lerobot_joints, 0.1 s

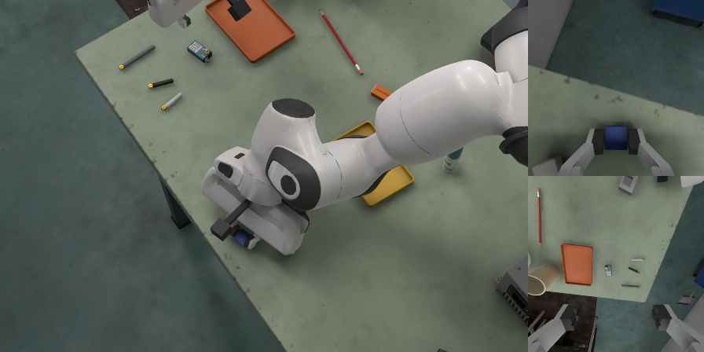R joints -15 -24 18 153 10 49 84, 450 -338 263, 1 1 -100, 100 2 1, 80. L joints 27 51 13 94 -74 31 -75, 632 -67 27, 53 7 -85, 14 -99 0, 24. Camera 957 442 1452, -27 -36 -89, -73 68 -5
{"right_j1.pos": -14.6, "right_j2.pos": -23.6, "right_j3.pos": 18.0, "right_j4.pos": 153.2, "right_j5.pos": 10.3, "right_j6.pos": 49.2, "right_j7.pos": 84.1, "right_grip.pos": 100, "left_j1.pos": 27.0, "left_j2.pos": 50.8, "left_j3.pos": 12.7, "left_j4.pos": 93.6, "left_j5.pos": -74.1, "left_j6.pos": 31.4, "left_j7.pos": -74.7, "left_grip.pos": 30}

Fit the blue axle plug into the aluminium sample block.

{"right_j1.pos": -14.6, "right_j2.pos": -23.6, "right_j3.pos": 18.0, "right_j4.pos": 153.2, "right_j5.pos": 10.3, "right_j6.pos": 49.2, "right_j7.pos": 84.1, "right_grip.pos": 100, "left_j1.pos": 26.9, "left_j2.pos": 50.4, "left_j3.pos": 12.8, "left_j4.pos": 94.0, "left_j5.pos": -74.0, "left_j6.pos": 31.5, "left_j7.pos": -74.9, "left_grip.pos": 0}
